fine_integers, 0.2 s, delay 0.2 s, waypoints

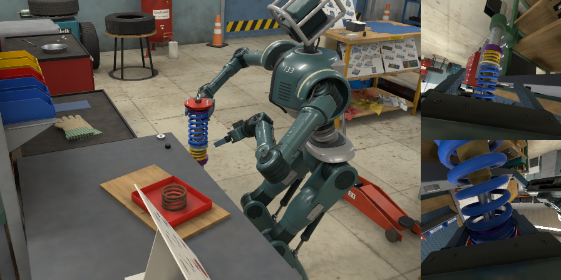R 418 -153 915, 31 95 -3, -95 31 -2, 85. L 319 -42 842, 50 -63 -59, 78 63 -1, 105. Base. Camera 680 1502 1602, -17 -88 -43, -98 18 2
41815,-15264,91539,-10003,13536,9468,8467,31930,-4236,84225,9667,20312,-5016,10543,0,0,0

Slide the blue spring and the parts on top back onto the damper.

41685,-15207,90967,-10002,13510,9487,7109,31863,-4211,84269,9710,20266,-4956,10543,-11,-21,1
